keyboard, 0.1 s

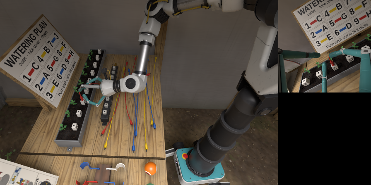R -297 609 530, -95 30 10, 31 81 49, 29, tips 0 -21 167, 18 11 167, -18 10 167. Base. Camera 786, 0 76 66, 100 -1 0

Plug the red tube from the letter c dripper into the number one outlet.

> d7 r17 w4 k1 q1
